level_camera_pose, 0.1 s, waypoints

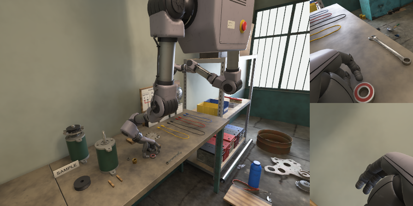R 88 128 1235, -66 65 38, -56 -76 32, 36, tips 15 22 124, 23 73 126, 5 73 125, -11 40 66, -27 38 59. L -46 554 754, 17 94 -30, -79 -5 -61, 27, tips 16 -17 109, 24 -76 110, 5 -43 74, -11 -40 66, -27 -38 59. Base. Camera 556, -2 29 96, 100 6 0
R522532559434565538444424532036t500500500i500500500m500500500r500500500l500500500 L489639438517594470421495439027t500500500i500500500m500500500r500500500l500500500 B500500500

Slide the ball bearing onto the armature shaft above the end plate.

Rr500500499l500500499 L489639438517594470421495439018t500493500i500505500
